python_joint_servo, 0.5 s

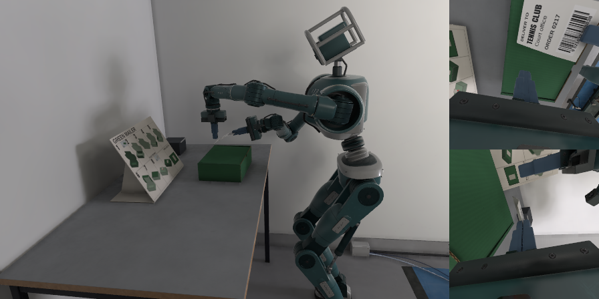R joints 35 22 -62 126 -28 -93 -28, 486 -76 171, 97 -8 -25, 25 -1 97, 0. L joints 103 0 -107 50 111 -86 -48, 569 4 175, -1 0 -100, -100 9 1, 0. Torso joints 359. Base. Camera 232 1535 600, 18 -94 -30, -98 -17 -5
right.servo_j([0.615, 0.379, -1.086, 2.207, -0.497, -1.620, -0.482])
right.gripper.move(0.000)
left.servo_j([1.797, 0.003, -1.864, 0.872, 1.940, -1.508, -0.834])
left.gripper.move(0.000)
torso.move(0.359)
base.move(0.000, 0.000, 0.000)

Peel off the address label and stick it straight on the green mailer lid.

right.servo_j([0.645, 0.201, -1.160, 2.106, -0.538, -1.713, -0.485])
left.servo_j([1.795, 0.004, -1.864, 0.874, 1.939, -1.506, -0.833])
